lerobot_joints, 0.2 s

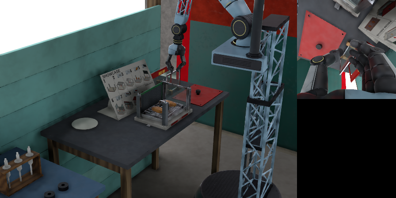R joints 17 42 6 128 -11 7 -23, 555 -89 215, 7 3 -100, 93 35 8, 16, tips 0 -21 175, 30 19 178, 0 19 178, -30 19 178. Torso joints 792. Base. Camera -716 2552 1275, 45 -80 -40, -87 -49 0
{"j1.pos": 17.1, "j2.pos": 41.8, "j3.pos": 6.1, "j4.pos": 128.4, "j5.pos": -10.9, "j6.pos": 6.6, "j7.pos": -22.7, "grip.pos": 10, "thumb_x.pos": 0.0, "thumb_y.pos": -20.5, "thumb_z.pos": 175.3, "index_x.pos": 30.3, "index_y.pos": 18.5, "index_z.pos": 178.0, "middle_x.pos": 0.0, "middle_y.pos": 18.6, "middle_z.pos": 178.0, "ring_x.pos": -30.3, "ring_y.pos": 18.8, "ring_z.pos": 178.1, "t1.pos": 792.5, "forward.pos": 0.0, "left.pos": 0.0, "turn_left.pos": 0.0}

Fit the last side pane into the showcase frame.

{"j1.pos": 17.5, "j2.pos": 43.7, "j3.pos": 3.0, "j4.pos": 123.9, "j5.pos": -5.1, "j6.pos": 8.7, "j7.pos": -16.2, "grip.pos": 10, "thumb_x.pos": 0.0, "thumb_y.pos": -21.0, "thumb_z.pos": 175.2, "index_x.pos": 30.3, "index_y.pos": 18.4, "index_z.pos": 178.0, "middle_x.pos": 0.0, "middle_y.pos": 19.3, "middle_z.pos": 177.4, "ring_x.pos": -30.3, "ring_y.pos": 19.4, "ring_z.pos": 177.5, "t1.pos": 792.5, "forward.pos": -0.2, "left.pos": 0.0, "turn_left.pos": 0.0}
